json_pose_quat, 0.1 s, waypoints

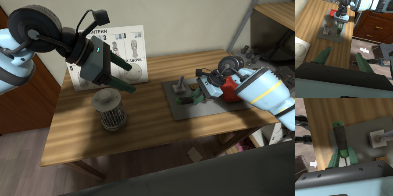R 499 -308 836, 2 43 -90, 100 -3 1, 27. L 456 -21 1075, -1 -71 -71, -100 3 -1, 80. Base. Head -12 52. Camera 172 -16 1338, 60 -13 -79, -21 -98 0
{"right": {"position": [0.499, -0.308, 0.836], "rotation": [0.150, -0.700, -0.680, -0.158], "gripper": 0.027}, "left": {"position": [0.456, -0.021, 1.075], "rotation": [0.271, 0.643, -0.664, 0.270], "gripper": 0.080}, "base": [0.000, 0.000, 0.000], "head": [-0.209, 0.909]}

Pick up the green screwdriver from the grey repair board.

{"right": {"position": [0.484, -0.244, 0.887], "rotation": [0.237, -0.671, -0.658, -0.244], "gripper": 0.021}, "left": {"gripper": 0.079}, "base": [0.000, 0.000, 0.001]}
